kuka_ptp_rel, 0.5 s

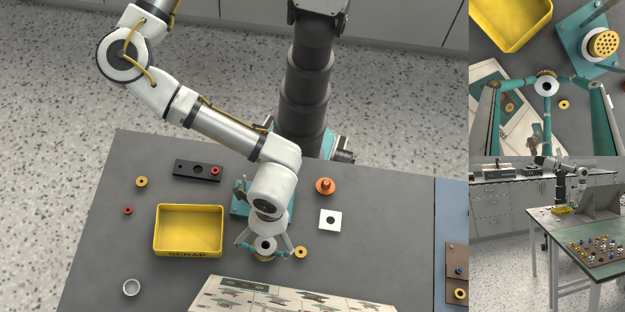R joints 70 18 -105 99 66 -73 -43, 489 38 823, 0 0 -100, -63 77 0, 48, tips 0 -31 199, 27 16 200, -25 15 200. Torso joints 477. Base. Camera 941 133 2065, -46 -17 -87, -33 94 -1

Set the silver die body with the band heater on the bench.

PTP_REL {A1 0.02, A2 0.04, A3 0.00, A4 0.18, A5 -0.03, A6 -0.06, A7 0.13}
GRIP(65.8)
SET_thumb({thumb_x 0.0, thumb_y -10.4, thumb_z 0.9})
SET_index({index_x 6.9, index_y 3.5, index_z 0.1})
SET_middle({middle_x -8.2, middle_y 3.7, middle_z 0.2})
